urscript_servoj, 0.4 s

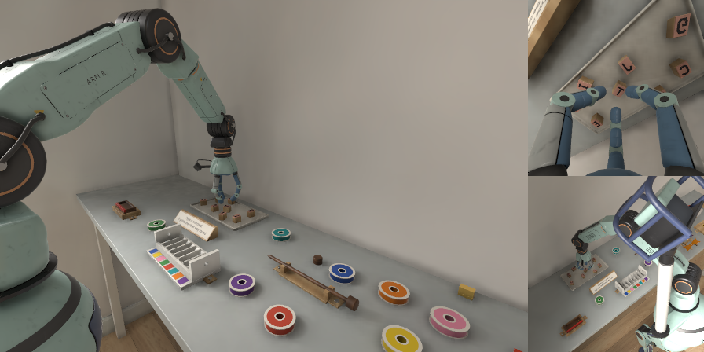R joints -27 44 81 -5 48 7, 505 262 60, -1 -1 -100, 92 39 -1, 34, tips 0 -25 146, 21 12 147, -21 12 147. Torso joints 269. Base. Camera 48 -498 372, 62 74 -26, 76 -65 -2
servoj([-0.4626, 0.7687, 1.4188, -0.0917, 0.8363, 0.1200])
rq_move(195)
set_thumb([0.000, -0.025, 0.146])
set_index([0.021, 0.012, 0.147])
set_middle([-0.021, 0.012, 0.147])
set_torso([0.269])
set_base([0.000, 0.000, 0.0000])

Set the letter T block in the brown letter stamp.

servoj([-0.4586, 0.8237, 1.4102, -0.0951, 0.7899, 0.1303])
rq_move(194)
set_thumb([0.000, -0.026, 0.147])
set_index([0.022, 0.012, 0.147])
set_middle([-0.022, 0.012, 0.147])
